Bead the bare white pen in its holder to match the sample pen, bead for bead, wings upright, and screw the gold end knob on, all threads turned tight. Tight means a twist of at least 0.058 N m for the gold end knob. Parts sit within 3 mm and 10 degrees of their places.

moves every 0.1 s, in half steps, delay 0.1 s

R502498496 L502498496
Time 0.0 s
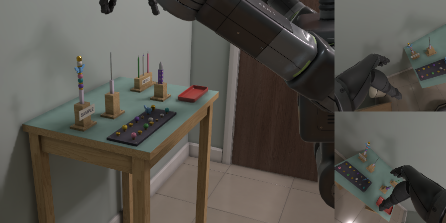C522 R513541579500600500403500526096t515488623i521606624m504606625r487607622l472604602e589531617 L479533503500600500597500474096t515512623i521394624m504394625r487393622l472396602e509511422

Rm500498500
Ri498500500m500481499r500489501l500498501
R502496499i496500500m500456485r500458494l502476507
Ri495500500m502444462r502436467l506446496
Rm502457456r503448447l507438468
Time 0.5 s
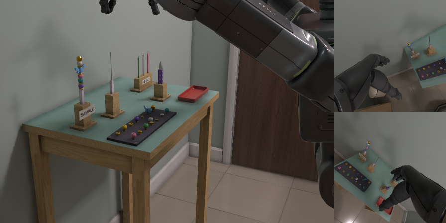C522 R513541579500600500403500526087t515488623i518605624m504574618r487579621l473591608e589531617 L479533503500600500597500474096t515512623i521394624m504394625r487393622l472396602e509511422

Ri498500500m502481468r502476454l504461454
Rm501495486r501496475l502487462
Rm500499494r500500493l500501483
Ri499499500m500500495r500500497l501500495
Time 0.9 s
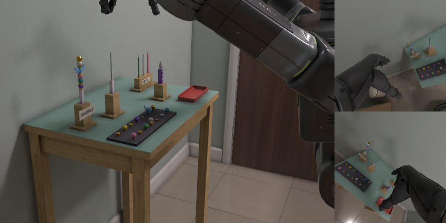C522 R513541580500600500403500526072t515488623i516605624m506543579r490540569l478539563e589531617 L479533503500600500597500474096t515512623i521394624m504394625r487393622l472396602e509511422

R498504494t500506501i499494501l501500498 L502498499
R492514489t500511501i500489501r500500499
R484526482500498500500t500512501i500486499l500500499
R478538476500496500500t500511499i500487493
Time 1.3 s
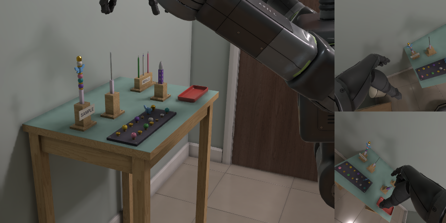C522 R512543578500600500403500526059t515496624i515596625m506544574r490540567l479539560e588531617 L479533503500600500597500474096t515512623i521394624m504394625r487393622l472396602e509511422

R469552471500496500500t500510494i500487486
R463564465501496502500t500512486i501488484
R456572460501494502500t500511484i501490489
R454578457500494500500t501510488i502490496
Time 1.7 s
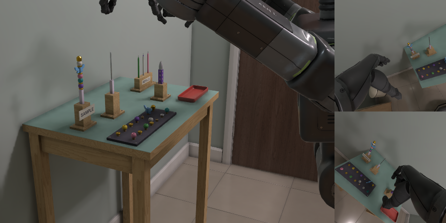C522 R504555572500600500403500523035t516511616i516578610m506544574r490540566l479539560e584534617 L479533503500600500597500474096t515512623i521394624m504394625r487393622l472396602e509511422

R455578458500494500500t501511494i501493499
R455578458500494500500t501511498e460516489
R455578458500494503500t500503499
R454578457500494503500t500502499i501493498m500500498r500501498l500500499
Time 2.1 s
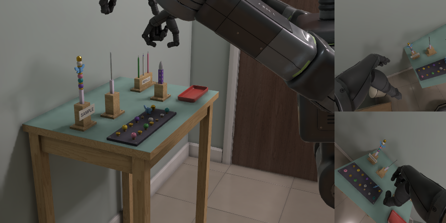C522 R494572564501600500402501518019t517523607i517570607m506544574r490540566l479539560e575538615 L479533503500600500597500474096t515512623i521394624m504394625r487393622l472396602e509511422

R454578457500494500500t500497499i500498500m501500500r500501500l501500500
R454578457500494500500t501502500m500500501
R455578458t500503499i500498500m500500501r500500501
R455580458501494502500t501511497i502490496m500500497r500500497l500500498
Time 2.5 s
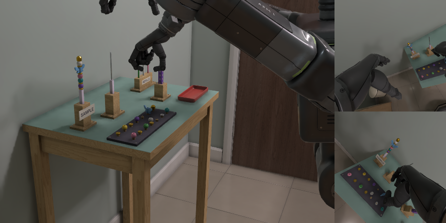C522 R484589555501600500401501514017t517523606i517567607m506544574r490541566l479539560e564544610 L479533503500600500597500474096t515512623i521394624m504394625r487393622l472396602e509511422

R456580460501494502500t500502500i500500501m499500500r500499500l499500500
R459582463500494503500m500500501l500500501
R468580469r500500502l500500501
R478572479500496500500
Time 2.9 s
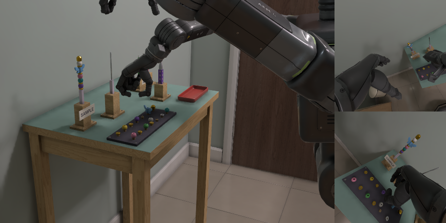C522 R475607547500600500400500510012t517527606i518566608m506543574r490540566l478539560e554552604 L479533503500600500597500474096t515512623i521394624m504394625r487393622l472396602e509511422

R489560488i500501500
R495548493
R500532497500500503500
R500516500
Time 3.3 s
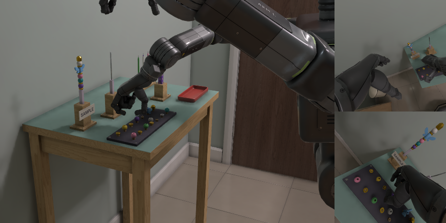C522 R473619545501600500400501508014t517526606i517567608m506544574r490540566l478539560e551559601 L479533503500600500597500474096t515512623i521394624m504394625r487393622l472396602e509511422

R502506499
hold
hold
hold
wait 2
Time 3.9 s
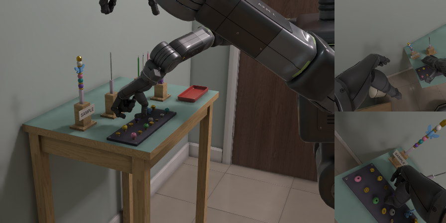C522 R473621545500600500400500508014t517526606i517568608m506544574r490540566l478539560e551560601 L479533503500600500597500474096t515512623i521394624m504394625r487393622l472396602e509511422

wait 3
R502496499
R502494499
hold
hold
Ri500499499
R502500499t500501500
R503504500i500499500
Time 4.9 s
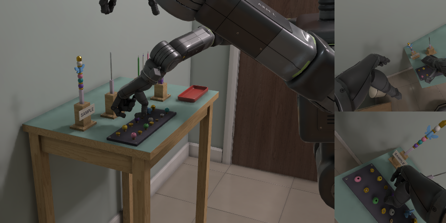C522 R473620545500600500400500508014t517526606i517567608m506543574r490540566l478539560e551560601 L479533503500600500597500474096t515512623i521394624m504394625r487393622l472396602e509511422

R503508500
R503510500
R502508499
R502508499
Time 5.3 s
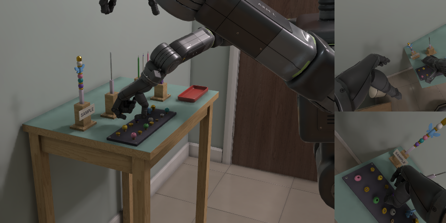C522 R473622545500600500400500508013t517527606i517567608m506543574r490540566l478539560e551561601 L479533503500600500597500474096t515512623i521394624m504394625r487393622l472396602e509511422

R502508499
R502508499
R500508500
R500508500
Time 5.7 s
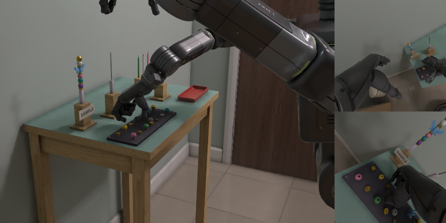C522 R473624545500600500400500508013t517527606i517567608m506543574r490540566l478539560e551562601 L479533503500600500597500474096t515512623i521394624m504394625r487393622l472396602e509511422

R502508499
R502508499
R502506499
R502504499
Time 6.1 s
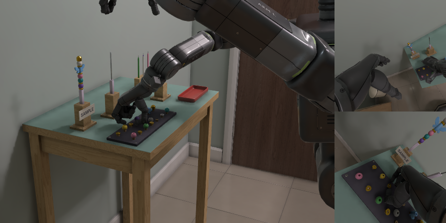C522 R473626545500600500400500508013t517527606i517567608m506543574r490540566l478539560e551563600 L479533503500600500597500474096t515512623i521394624m504394625r487393622l472396602e509511422

R502502499
hold
R503500500
R503502500
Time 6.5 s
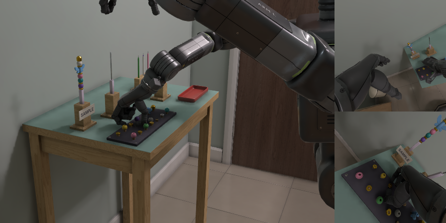C522 R473627545500600500400500508013t517527606i517567608m506543574r490540566l478539560e551564600 L479533503500600500597500474096t515512623i521394624m504394625r487393622l472396602e509511422

R502502499e495494496
Re496494498
R502498499
hold
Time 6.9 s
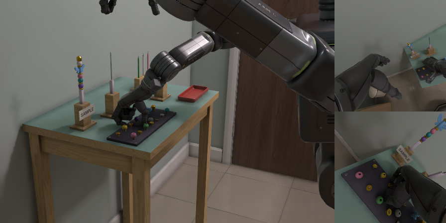C522 R473628545500600500400500508013t517527606i518566607m506543574r490540566l478539560e550563600 L479533503500600500597500474096t515512623i521394624m504394625r487393622l472396602e509511422

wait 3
Ri499501500
R502498499t500503500i500496500
Rt500504500i500495500
Rt500504500
Rt500503500i500495500
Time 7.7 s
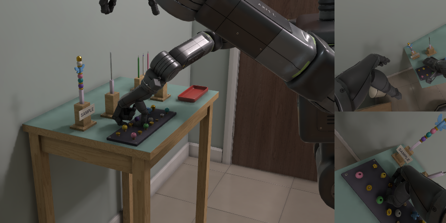C522 R473628545500600500400500508008t517530606i518563608m506543574r490540566l478539560e550563600 L479533503500600500597500474096t515512623i521394624m504394625r487393622l472396602e509511422

Rt500502500i500495500
Rt500502500
Rt500503500i500495500
Rt500503500i500498500
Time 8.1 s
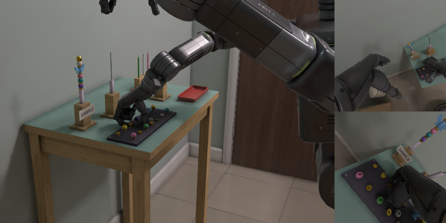C522 R473628545500600500400500508003t517533606i518559608m506543574r490540566l478539560e550563600 L479533503500600500597500474096t515512623i521394624m504394625r487393622l472396602e509511422

Rt500500499i500498499m500500499r500500499
Rt501501498i501498498m500500497r500500497l501500497
hold
Rt501503499i501497499m500500497r500500497
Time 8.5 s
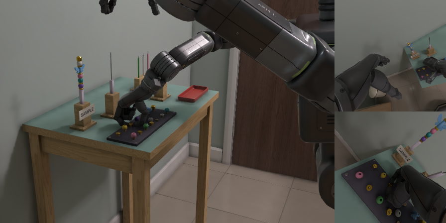C522 R473628545500600500400500508003t517533606i519557607m506544573r490540565l479539558e550563600 L479533503500600500597500474096t515512623i521394624m504394625r487393622l472396602e509511422

Rm500500497r500500497l500500497
Rm500500497r500500497
Ri500497499m500500497l500501498
hold
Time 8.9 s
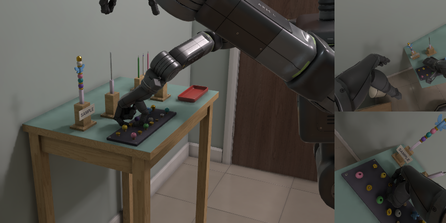C522 R473628545500600500400500508002t518534606i519557608m506544569r490540561l479539555e550563600 L479533503500600500597500474096t515512623i521394624m504394625r487393622l472396602e509511422

Rm500501498r500501499l500501499
R502496499
R502492499
R502488499r500501499
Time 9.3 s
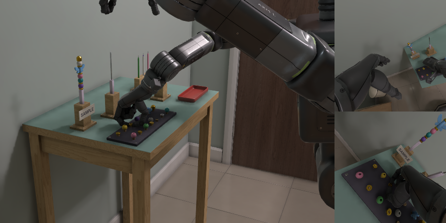C522 R473628545500600500400500508002t518534606i519557608m506545567r490541560l478540554e550563600 L479533503500600500597500474096t515512623i521394624m504394625r487393622l472396602e509511422

R502480499
R502470499
R501454502
R501440504500502500500
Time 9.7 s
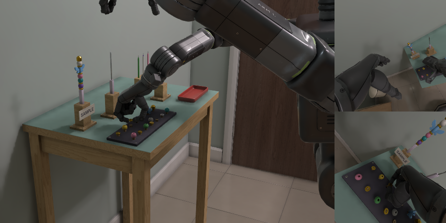C522 R473623545500600500400500508002t518534606i519557608m506545567r490542559l478540554e551561601 L479533503500600500597500474096t515512623i521394624m504394625r487393622l472396602e509511422

R498424511500508500500
R497414520500512500500
R494402529500516500500
R493396535502518499500
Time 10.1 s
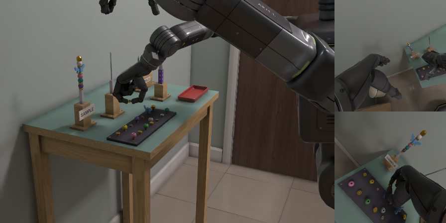C522 R472607548500600500401500514002t518534606i519557608m506545567r490542559l478540554e552554602 L479533503500600500597500474096t515512623i521394624m504394625r487393622l472396602e509511422

R494394536502518499500
R493394535500518500500
R491398539500518500500
R483402542500518500500
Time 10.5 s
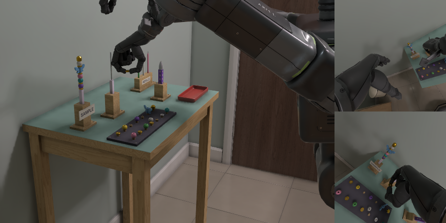C522 R470585556500600500404500528002t518534606i519557608m506545567r490542559l478540554e553544603 L479533503500600500597500474096t515512623i521394624m504394625r487393622l472396602e509511422

R470416551502518499500
R456436556502516499500
R451466555500512500500
R452488547500508500500
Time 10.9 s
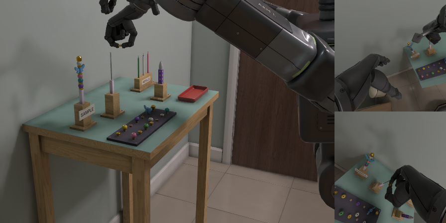C522 R463570567501600500408501539002t518534606i519557608m506545567r490542559l478540554e552537600 L479533503500600500597500474096t515512623i521394624m504394625r487393622l472396602e509511422

R464504536
R477510524501502502500
R490510510
R498506501
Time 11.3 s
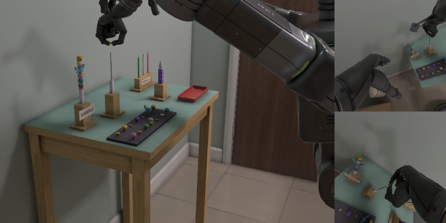C522 R456571574501600500409501542002t518534606i519557608m506545567r490542559l478540554e549538597 L479533503500600500597500474096t515512623i521394624m504394625r487393622l472396602e509511422

R502502499
hold
hold
hold
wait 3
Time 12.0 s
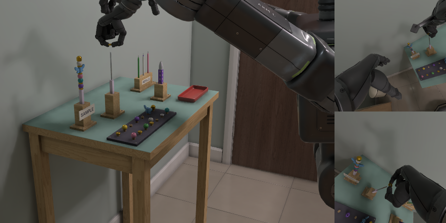C522 R455572574500600500409500542002t518534606i519557608m506545567r490542559l478540554e549538597 L479533503500600500597500474096t515512623i521394624m504394625r487393622l472396602e509511422

R502498499
R502502499t499501500i501496498
R502508499
R502510499
R501510502
R503510500
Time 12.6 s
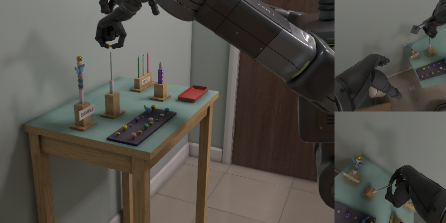C522 R455574574500600500409500542002t517533607i519557608m506545567r490542559l478540554e549539597 L479533503500600500597500474096t515512623i521394624m504394625r487393622l472396602e509511422

R502510499
R502508499
R502506499
R503504498
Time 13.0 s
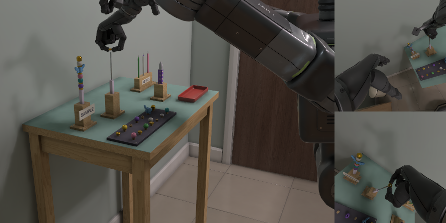C522 R455576575500600500409500542002t517533607i519557608m506545567r490542559l478540554e549540598 L479533503500600500597500474096t515512623i521394624m504394625r487393622l472396602e509511422

R503504498
R502502499
R502502499
hold
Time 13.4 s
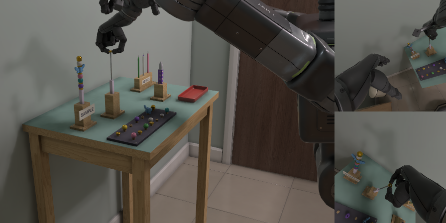C522 R455578575500600500409500542002t517533607i519557608m506545567r490542559l478540554e549541598 L479533503500600500597500474096t515512623i521394624m504394625r487393622l472396602e509511422

R502502499
R502502499
R502502499t500502498
hold
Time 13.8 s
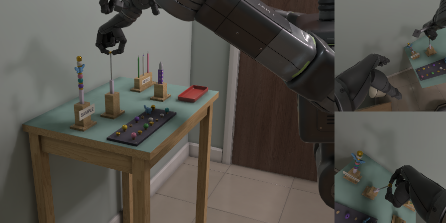C522 R455579575500600500409500542002t517533607i519557608m506545567r490542559l478540554e549541598 L479533503500600500597500474096t515512623i521394624m504394625r487393622l472396602e509511422

hold
R502506499
R503516498
R503528498
